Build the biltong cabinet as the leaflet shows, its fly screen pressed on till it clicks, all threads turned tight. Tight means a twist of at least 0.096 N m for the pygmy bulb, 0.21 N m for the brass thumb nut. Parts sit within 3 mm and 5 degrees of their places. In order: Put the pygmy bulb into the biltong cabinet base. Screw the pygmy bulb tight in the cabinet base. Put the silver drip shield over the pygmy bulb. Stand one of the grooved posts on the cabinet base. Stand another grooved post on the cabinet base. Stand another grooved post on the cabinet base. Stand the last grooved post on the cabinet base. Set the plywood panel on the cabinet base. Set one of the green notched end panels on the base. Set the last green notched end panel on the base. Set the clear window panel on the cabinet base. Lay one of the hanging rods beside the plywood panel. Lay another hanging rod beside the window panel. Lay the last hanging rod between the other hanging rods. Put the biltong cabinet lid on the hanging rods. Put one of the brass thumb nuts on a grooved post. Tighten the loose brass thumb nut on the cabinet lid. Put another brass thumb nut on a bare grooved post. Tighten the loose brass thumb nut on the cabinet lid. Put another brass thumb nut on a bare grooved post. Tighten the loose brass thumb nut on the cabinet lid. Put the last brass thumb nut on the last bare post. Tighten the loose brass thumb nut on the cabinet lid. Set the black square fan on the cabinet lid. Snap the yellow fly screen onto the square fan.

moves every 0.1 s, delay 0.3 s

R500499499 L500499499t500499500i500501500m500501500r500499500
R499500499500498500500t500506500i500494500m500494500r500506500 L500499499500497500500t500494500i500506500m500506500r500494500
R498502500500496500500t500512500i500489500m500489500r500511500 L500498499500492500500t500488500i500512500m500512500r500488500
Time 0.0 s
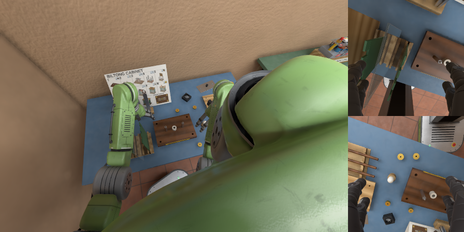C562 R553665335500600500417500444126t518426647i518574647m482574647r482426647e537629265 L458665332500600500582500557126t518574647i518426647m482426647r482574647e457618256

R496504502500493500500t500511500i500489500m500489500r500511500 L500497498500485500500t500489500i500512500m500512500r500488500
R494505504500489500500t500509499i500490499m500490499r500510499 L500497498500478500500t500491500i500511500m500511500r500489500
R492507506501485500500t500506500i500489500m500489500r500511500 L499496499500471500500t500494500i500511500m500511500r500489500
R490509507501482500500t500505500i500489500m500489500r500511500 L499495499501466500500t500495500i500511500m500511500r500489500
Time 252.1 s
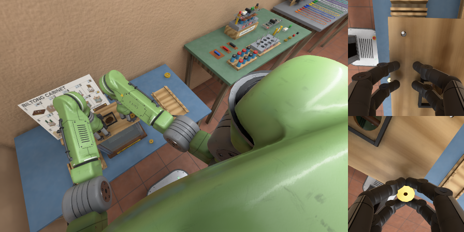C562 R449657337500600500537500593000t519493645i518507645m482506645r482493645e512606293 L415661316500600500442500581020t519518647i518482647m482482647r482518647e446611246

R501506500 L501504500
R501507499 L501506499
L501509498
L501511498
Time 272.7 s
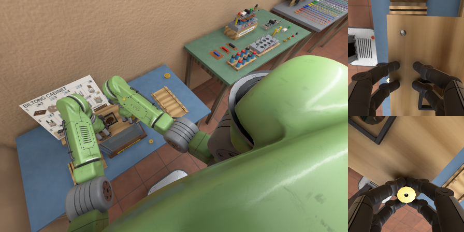C561 R448664338499600501528500596000t518493645i518507645m482508645r482493644e511609294 L415664317500600501442499581020t518518646i518482647m482482647r482518647e445614247

R501501500499523499500t500501500i500496499m500496499r500502499
R500501500500542500500
R500502500501552500500t500501500i500497499m500497499r500501500
R501502499500554499500i500497499m500497499
R501502499500555499500t500501500i500498499m500498499r500501500
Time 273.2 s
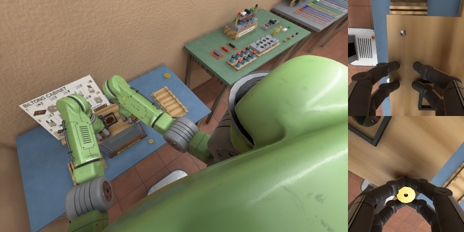C561 R448664338500600500540500592000t519494645i518506645m482507645r482494645e511610294 L415663317500600501442499581021t518518646i518482647m482482647r482518647e445614247

R500502500500555500500t499498501i500502501m500502501r500497501
R500502500500555500500 Li500491503r500503502
R501502500499555499500
R501502500500555499500i500501500
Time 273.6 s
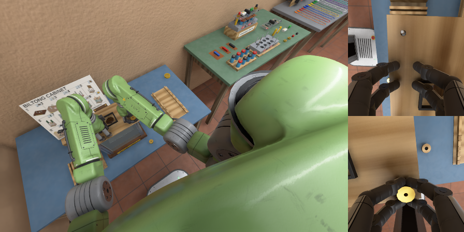C561 R448664338500600500592500539000t519493646i518507646m482508645r482493645e510613294 L415664317500600501442499581021t518518646i518482647m482482647r482518646e445614247

R501503499500554500500t500501500i500500499m500499500r500499500
R501503499500555500500i500499499m500498499r500501499
R501503500499555500500t500502499i500498499m500497499
R500503500499555499500t500502499i500497499m500496498r500502499
